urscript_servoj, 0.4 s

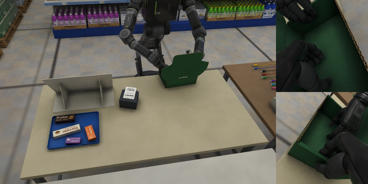R joints 58 27 -62 63 93 -69 -67, 530 -121 834, -1 0 -100, 3 100 0, 5, tips 15 34 124, 21 54 125, 4 55 125, -12 54 123, -27 54 110. L joints 53 11 -50 54 69 -68 -54, 550 38 800, -2 7 -100, -20 98 7, 46, tips 15 -17 124, 21 -81 126, 4 -76 125, -12 -78 121, -27 -80 109. Torso joints 334. Base. Camera 1632 -639 1843, -68 19 -71, 25 97 2
servoj([1.0088, 0.4742, -1.0754, 1.0916, 1.6230, -1.2088, -1.1677]) # right
rq_move(242) # right
set_thumb([0.015, 0.034, 0.124]) # right
set_index([0.021, 0.054, 0.125]) # right
set_middle([0.004, 0.055, 0.125]) # right
set_ring([-0.012, 0.054, 0.123]) # right
set_little([-0.027, 0.054, 0.110]) # right
servoj([0.9223, 0.1860, -0.8775, 0.9363, 1.2012, -1.1835, -0.9438]) # left
rq_move(132) # left
set_thumb([0.015, -0.017, 0.124]) # left
set_index([0.021, -0.081, 0.126]) # left
set_middle([0.004, -0.076, 0.125]) # left
set_ring([-0.012, -0.078, 0.121]) # left
set_little([-0.027, -0.080, 0.109]) # left
set_torso([0.334])
set_base([0.000, 0.000, 0.0000])

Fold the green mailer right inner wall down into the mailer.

servoj([1.0137, 0.4665, -1.0757, 1.0750, 1.6241, -1.2145, -1.1830]) # right
rq_move(255) # right
set_thumb([0.019, 0.068, 0.108]) # right
set_index([0.020, 0.039, 0.118]) # right
set_middle([0.005, 0.048, 0.121]) # right
set_ring([-0.012, 0.050, 0.120]) # right
set_little([-0.026, 0.050, 0.109]) # right
servoj([0.9163, 0.1853, -0.8854, 0.9403, 1.1840, -1.1736, -0.9240]) # left
rq_move(126) # left
set_index([0.022, -0.085, 0.126]) # left
set_little([-0.027, -0.079, 0.109]) # left
set_base([0.001, -0.001, 0.0007])
